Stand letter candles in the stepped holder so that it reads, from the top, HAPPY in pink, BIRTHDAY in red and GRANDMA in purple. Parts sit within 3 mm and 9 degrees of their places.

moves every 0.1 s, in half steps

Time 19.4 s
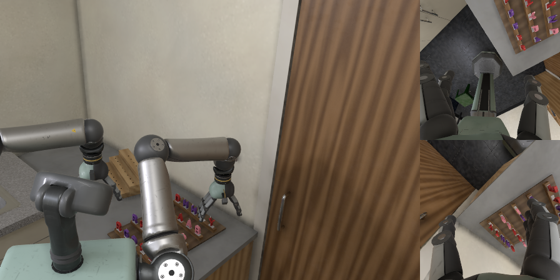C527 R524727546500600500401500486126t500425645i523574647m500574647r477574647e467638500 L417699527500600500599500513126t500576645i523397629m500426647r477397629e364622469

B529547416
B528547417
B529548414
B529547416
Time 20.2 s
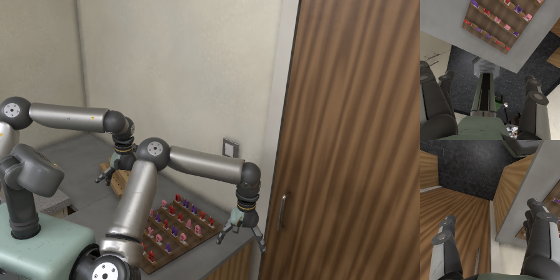C527 R541727507500600500407500537126t500425645i523574647m500574647r477574647e468638496 L439699544500600500592500462126t500576645i523397629m500426647r477397629e364622520

B527545419
B527545420
B526544422
B526543423
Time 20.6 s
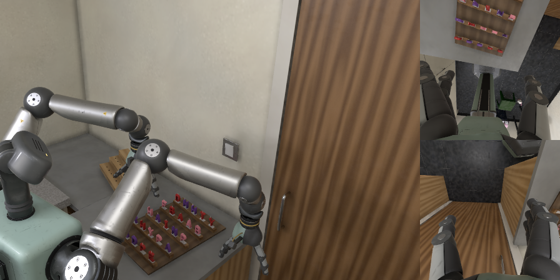C527 R542727487500600500419500559126t500425645i523574647m500574647r477574647e468638494 L452699548500600500580500441126t500576645i523397629m500426647r477397629e373622542

B524541427
B523538431
B522537435
B521536437
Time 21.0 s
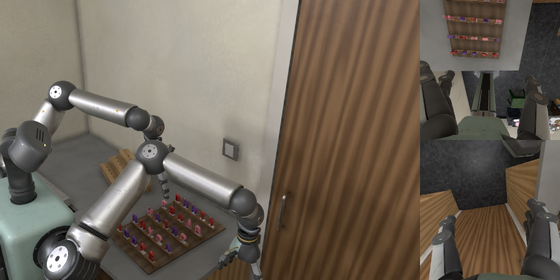C527 R538727470500600500433500574126t500425645i523574647m500574647r477574647e468638493 L463699549500600500566500425126t500576645i523397629m500426647r477397629e385622560

B519534440
B517530446
B516528450
B515526454
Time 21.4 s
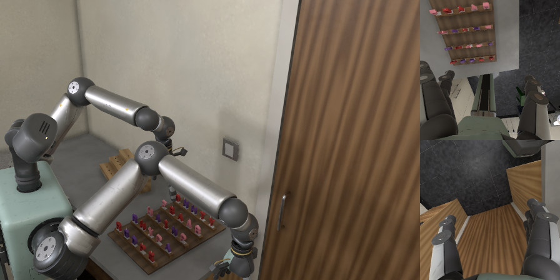C527 R533727458500600500446500584126t500425645i523574647m500574647r477574647e467638491 L472699547500600500553500415126t500576645i523397629m500426647r477397629e397622572

B514524458
B511521464
B510518469
B508515474
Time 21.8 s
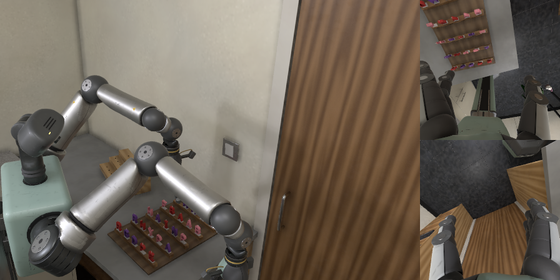C527 R529727451500600500455500590126t500425645i523574647m500574647r477574647e467638490 L477699546500600500544500410126t500576645i523397629m500426647r477397629e406622579

B506512479
B505509484
B503506489
hold
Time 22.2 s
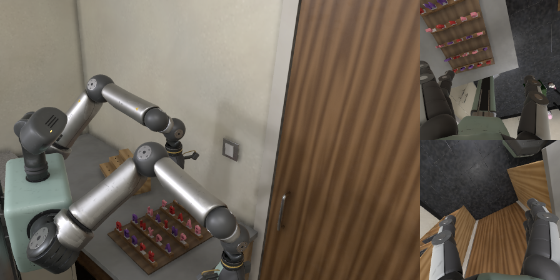C527 R527727447500600500459500591126t500425645i523574647m500574647r477574647e467638490 L479699545500600500540500408126t500576645i523397629m500426647r477397629e411622581

hold
hold
hold
hold
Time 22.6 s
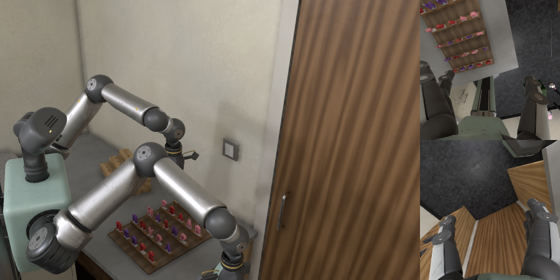C527 R527727447500600500459500591126t500425645i523574647m500574647r477574647e467638490 L479699545500600500540500408126t500576645i523397629m500426647r477397629e411622581

hold
R496496503 L496498503
R496490501e502494498 L496490501e504494497
R496480501e504484497 L496480501e504484497
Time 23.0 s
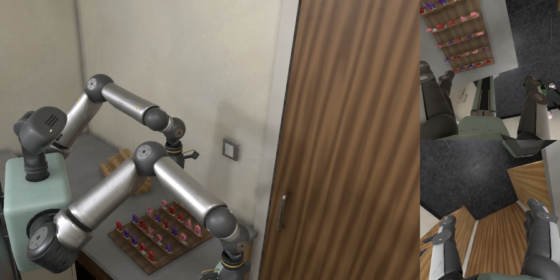C527 R527726447500600500459500591126t500425645i523574647m500574647r477574647e466638490 L479698545500600500540500408126t500576645i523397629m500426647r477397629e410621581

R496470501e504474499 L496470501e504474499
R496460501e504466497 L496462501e504466497
R496450501e501458496 L496452501e501458496
R496446501e499456496 L496448501e501456492
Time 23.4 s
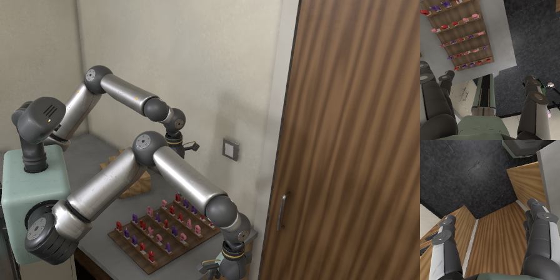C527 R527717447500600500459500591126t500425645i523574647m500574647r477574647e466630490 L479688545500600500540500408126t500576645i523397629m500426647r477397629e410613581

R496452501e502460498 L496452501e501460496
R498458500e504462497 L496458503e504462497
R498458502e504462497 L496460503e504462499
R498456502e502462498 L496458503e504462497
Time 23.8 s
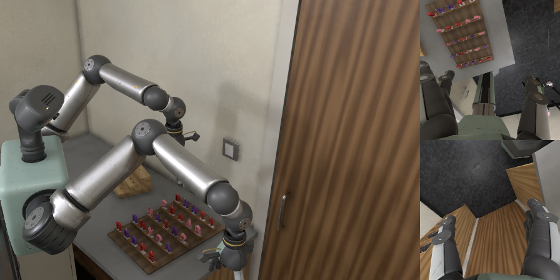C527 R527707447500600500459500591126t500425645i523574647m500574647r477574647e466621489 L479679545500600500540500408126t500576645i523397629m500426647r477397629e410604580

R496458503e502462500 L496460501e504462497
R496458501e504462499 L496460501e504462497
R496456501e504460497 L496456501e506462497
R496456501e502460498 L496456501e504462497
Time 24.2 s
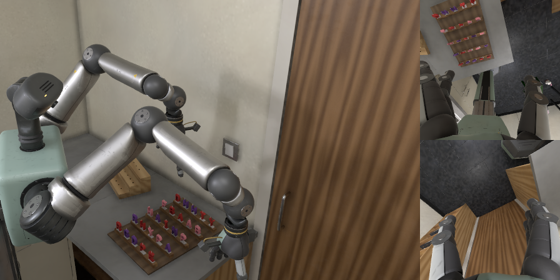C527 R527698447500600500459500591126t500425645i523574647m500574647r477574647e466611490 L479670545500600500540500408126t500576645i523397629m500426647r477397629e410595580

R496460501e504464499 L496462501e504464497
R496460501e504464499 L496462503e504464497
R496458503e504462497 L496460503e504462497
R496456503e502460498 L496458501e504462497
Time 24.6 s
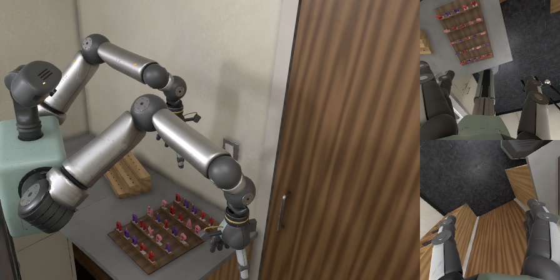C527 R527689447500600500459500591126t500425645i523574647m500574647r477574647e466603490 L479661545500600500540500408126t500576645i523397629m500426647r477397629e410586580

R496460501e504462499 L496460501e506462499
R496458501e504462497 L496458501e506462499
R496456501e504462497 L496458501e504462497
R496460501e504464497 L496460503e504464499
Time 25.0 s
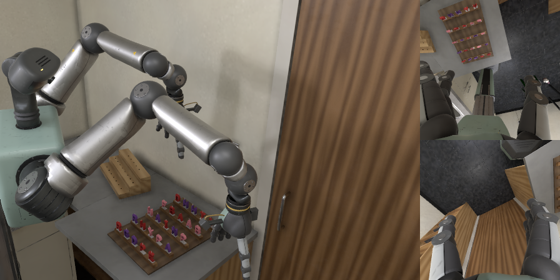C527 R527681447500600500459500591126t500425645i523574647m500574647r477574647e466594490 L479652545500600500540500408126t500576645i523397629m500426647r477397629e410577580

R496468501e506468499 L496468503e507466503
R496478503e506476501 L496480501e509474503
L496492501
hold
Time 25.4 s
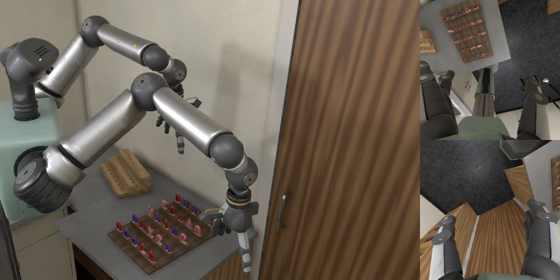C527 R527677447500600500459500591126t500425645i523574647m500574647r477574647e467588490 L479649545500600500540500408126t500576645i523397629m500426647r477397629e411572581

hold
hold
L494496501
R496496501 L494498501t500499500m500502500
L496506503500494500500t500495500m500505500
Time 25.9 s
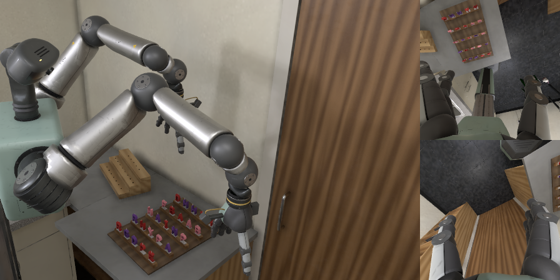C527 R527677447500600500459500591126t500425645i523574647m500574647r477574647e467588490 L479649545500600500540500408126t500575645i523397629m500426647r477397629e410572581

L496518503500486500500t500492500m500508500e509506503
L494532503500476500500t500490500m500510500e507508509
L491542505502470500500t500490500m500510500
L485550508502468500500t500491500m500511500
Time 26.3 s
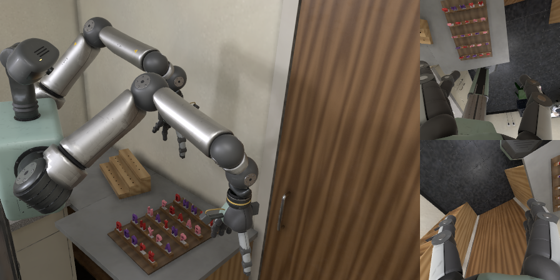C527 R527677447500600500459500591126t500425645i523574647m500574647r477574647e467588490 L479656545500600500555501416110t500565645i523397629m500438647r477397629e412574584

L479556509500466500500t500492500m500511500
L476562512500464500500t500494500m500511500
L472566512500464500500t500494499m500511500
L468570513500464500500t500494499m500511500
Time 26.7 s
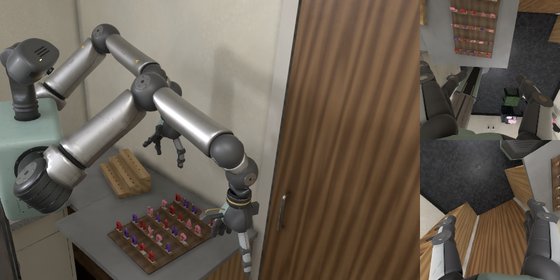C527 R527677447500600500459500591126t500425645i523574647m500574647r477574647e467588490 L475670547499600501575501434089t500557646i523397629m500450647r477397629e416581593

L466570515502464500500t500493499m500511500
L462572518502466500500t500492500m500512500
L458576519500466502500t500491500m500512500
L456576519500464502500t500490500m500512500e509540535
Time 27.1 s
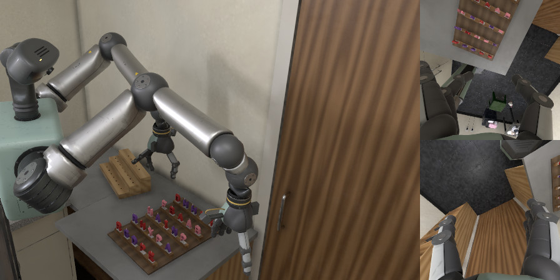C527 R527677447500600500459500591126t500425645i523574647m500574647r477574647e467588490 L467686551498600501590502456068t500550645i523397629m500464647r477397629e419590602

L456578519500464500500t500491500m500512500
L454578519500464500500t500491500m500512500
L453578521500466500500t500491500m500512500
L451578522500466500500t500490500m500506500e508562539
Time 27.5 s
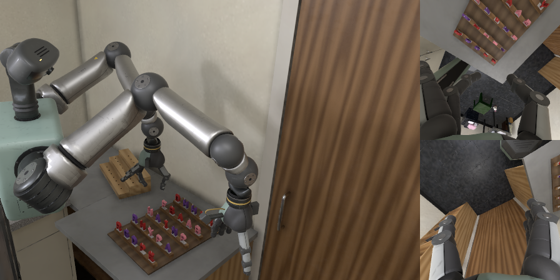C527 R527677447500600500459500591126t500425645i523574647m500574647r477574647e467588490 L458704555497600501598503482045t500540645i523397629m500477647r477397629e420600610

L453576521500464502500t500489500m500506500
L453574521500464502500t500488500
L452574519500466500500t500488500
L452572519500466500500t500487500
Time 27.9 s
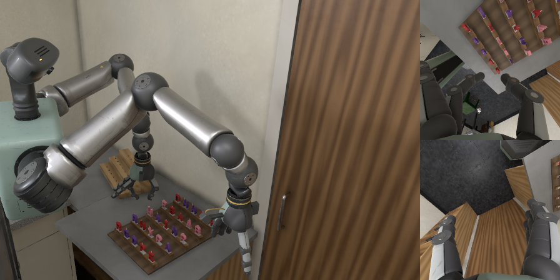C527 R527677447500600500459500591126t500425645i523574647m500574647r477574647e467588490 L448721560496600500599504510027t500528645i523397629m500483647r477397629e421614617

L454568519500466500500t500496498m500507497
L456564517500466500500t500499500m500500499
L456564517500464502500t500498500m500499500
L460562516500464502500t500497500m500502500e493546517
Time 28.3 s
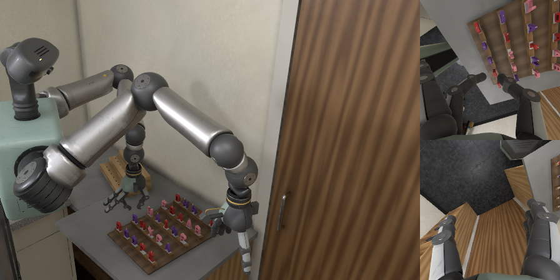C527 R527677447500600500459500591126t500425645i523574647m500574647r477574647e467588490 L439736564495600498593505536020t500523645i523397629m500485646r477397629e420626623

L464556516500466500500t500491497i500503502m500511496r500503502
L466550515500466500500t500499500i500500499m500498500r500500499
L470548513500466500500t500499500i500499499m500495501r500499499
L473544510500470500500
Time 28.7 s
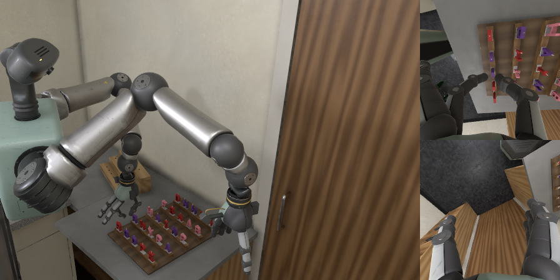C527 R527677447500600500459500591126t500425645i523574647m500574647r477574647e467588490 L432748567495600497580505559014t500518644i523399630m500487645r477399630e417635627

L475538508500478500500t500500501
L481530507500488500500
L486522504e489526510
L492510501
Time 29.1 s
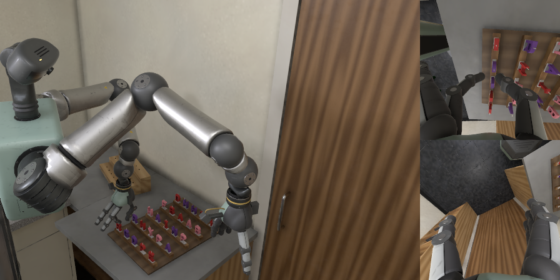C527 R527677447500600500459500591126t500425645i523574647m500574647r477574647e467589490 L428756569496600497573506568018t500519645i523397629m500483646r477397629e414642629

hold
hold
hold
hold
hold
L498498498
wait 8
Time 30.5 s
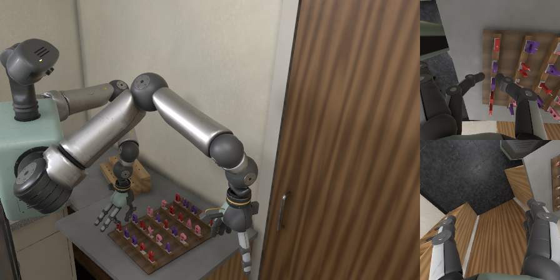C527 R527677447500600500459500591126t500425645i523574647m500574647r477574647e466589490 L428756569496600497573506568018t500519645i523397629m500483646r477397629e414642629

L502506500498498500500
L508516501
L510524502500496500500
L510528500
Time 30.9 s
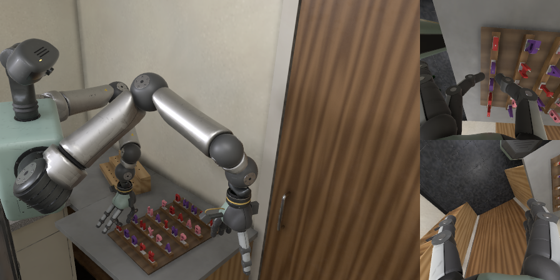C527 R527677447500600500459500591126t500425645i523574647m500574647r477574647e466589490 L429759569495600496572506569018t500519645i523397629m500483646r477397629e414645629

L506528499500498498500e496532499
L502528500e486542504
L498526500
L498520500
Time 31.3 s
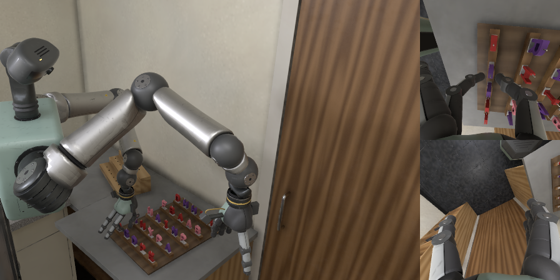C527 R527677447500600500459500591126t500425645i523574647m500574647r477574647e467588490 L431766569496600496572506570018t500519645i523397629m500483646r477397629e413652629

L498512500
L498508500
L498504498
hold
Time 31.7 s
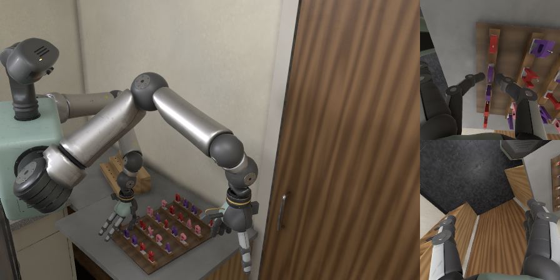C527 R527677447500600500459500591126t500425645i523574647m500574647r477574647e467588490 L431768569496600496572506570018t500519645i523397629m500483646r477397629e413653629

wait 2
Lt500496500m500502500
Lt500495500m500504500
Lt500495500
Lt500495500m500504500
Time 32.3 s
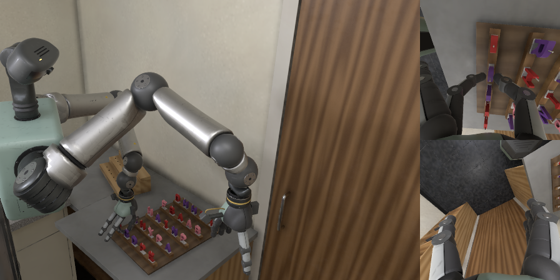C527 R527677447500600500459500591126t500425645i523574647m500574647r477574647e467588490 L431768569496600496572506570011t500515645i523397629m500486646r477397629e413653629

Lt500495500m500504500
Lt500495500m500504500
Lt500498499m500502499
Lt500496498i500503503m500508497r500503503
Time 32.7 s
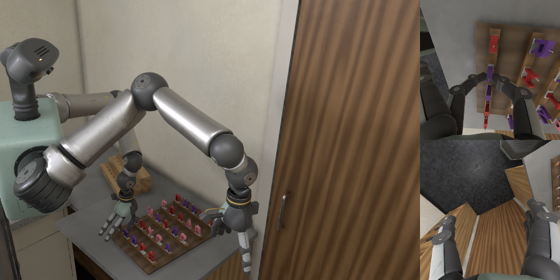C527 R527677447500600500459500591126t500425645i523574647m500574647r477574647e467588490 L431768569496600496572506570007t500512645i523397629m500487647r477397629e413653629

Lt500492496i500506505m500513494r500506505
Lt500491496i500506505m500514494r500506505
L498492500t500490496i500506505m500514494r500506505
L498480500t500491496i500506505r500506505
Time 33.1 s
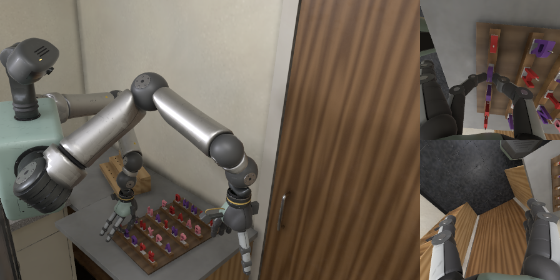C527 R527677447500600500459500591126t500425645i523574647m500574647r477574647e467588490 L431767569496600496572506570005t500511645i523403634m500489646r477403634e413653629

L498464500i500506505r500506505
L498450502i500507505r500507505
L494440515
L485438535500502500500
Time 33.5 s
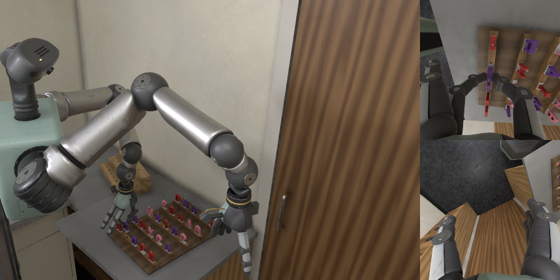C527 R527677447500600500459500591126t500425645i523574647m500574647r477574647e467588490 L430757570496600496572506570005t500511645i523410639m500488646r477410639e410646632

L477444558i500502501r500502501
L466456580500504502500i500503501r500503501
L460472593500506502500
L459482599500506500500i500504502r500504502e384494546
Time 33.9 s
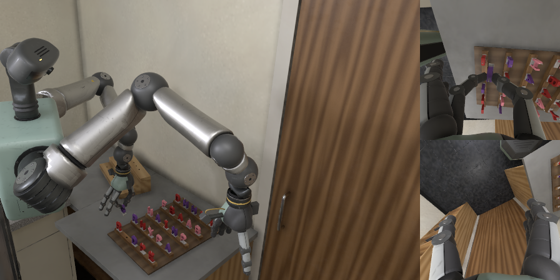C527 R527677447500600500459500591126t500425645i523574647m500574647r477574647e467588490 L424748587496600496574506567005t500511645i523414641m500488646r477414641e392639642

L459492601500504500500i500506503r500506503
L459498601500504502500
L459502601500506502500i500505502m500514494r500505502
Re502502500 L461506599502506500500i500504502r500504502e404512507
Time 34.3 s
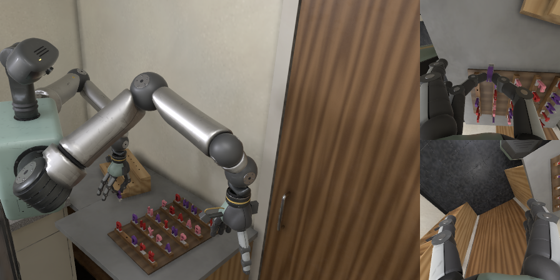C527 R526677448500600500459500591126t500425645i523574647m500574647r477574647e467588490 L415747610495600495576507564005t500511645i523419644m500488646r477419644e366639649

L461506599502504500500e413516499
L459506599500504502500e425506497
L459506601500506500500
L461506601502506500500
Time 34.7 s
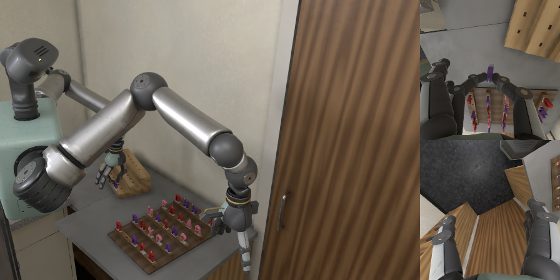C527 R526677448500600500459500591126t500425645i523574647m500574647r477574647e467588490 L407749632496600495579506561005t500511645i523422645m500488646r477422645e347641648

L459506599502506500500
L460506597500506500500
L460506597
L461506599502504502500
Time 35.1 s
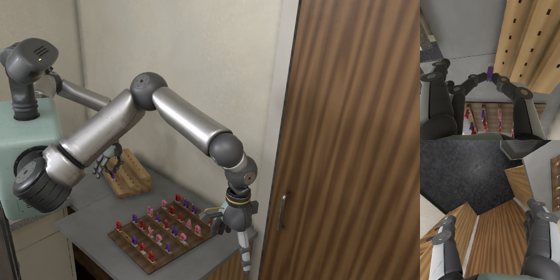C527 R526677448500600500459500591126t500425645i523574647m500574647r477574647e467588490 L398751655496600495581506558005t500511645i523422645m500488646r477422645e339642646

L461506599502506500500
L461504599500506500500
L461506599500506500500
L462506597502506500500
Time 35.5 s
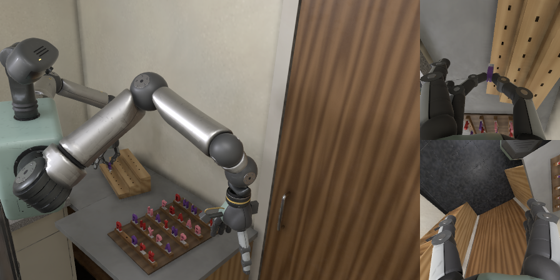C527 R526677448500600500459500591126t500425645i523574647m500574647r477574647e467588490 L390752678495600495584506554005t500511645i523422645m500488646r477422645e340643647

L463508591
L467508586502504500500
L471508573
L475508563502504502500
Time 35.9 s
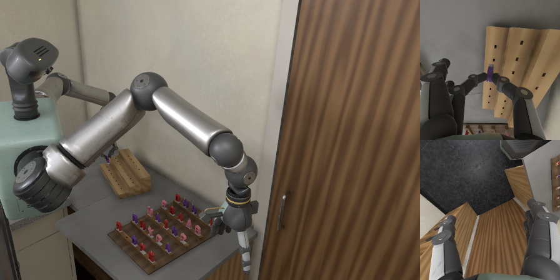C527 R526677448500600500459500591126t500425645i523574647m500574647r477574647e467588490 L383755698496600496585506552005t500511645i523422645m500488646r477422645e348645648

L480510543
L486512528
L490510514
hold
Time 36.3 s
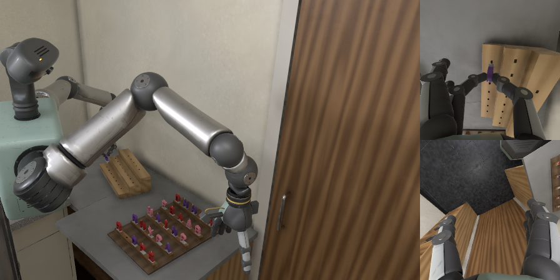C527 R527677448500600500459500591126t500425645i523574647m500574647r477574647e467588490 L380758705495600496586506551005t500511645i523422645m500488646r477422645e356648648

L498498498
hold
hold
hold
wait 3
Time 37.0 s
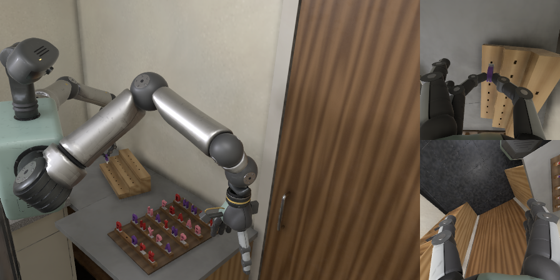C527 R527677448500600500459500591126t500425645i523574647m500574647r477574647e467588490 L380758706495600497586506551005t500511645i523422645m500488646r477422645e356648648

hold
L499496494
hold
hold
L497496496
hold
L499496496
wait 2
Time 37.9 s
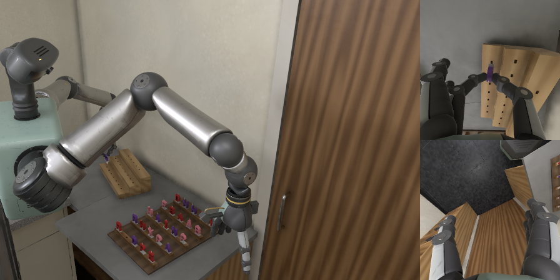C527 R527677448500600500459500591126t500425645i523574647m500574647r477574647e467588490 L380758705495600497586506551005t500511645i523422645m500488646r477422645e355648648

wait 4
L497500496
L498504498498500500500
L500506498
L500508498498500502500
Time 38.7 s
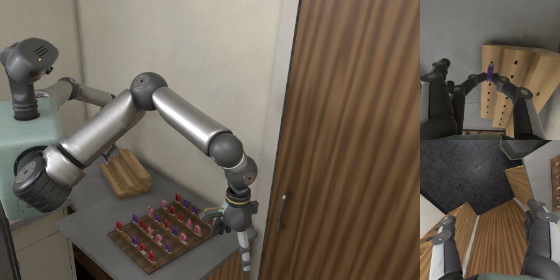C527 R526677448500600500459500591126t500425645i523574647m500574647r477574647e467588490 L380759705495600496586507551005t500511645i523422645m500488646r477422645e357649648

L498508498
L500508498500500502500
L500508498
L497508496
